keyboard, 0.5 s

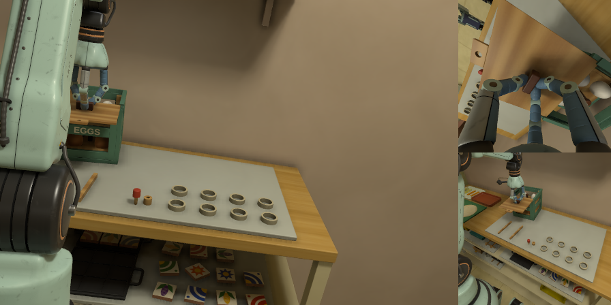R -305 290 963, 0 100 -4, -16 4 99, 9, tips 0 -20 146, 8 5 143, -6 6 144. Base. Camera 488, 6 35 94, 98 -18 0

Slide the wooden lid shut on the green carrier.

> a14 f1 w79 i1 x9
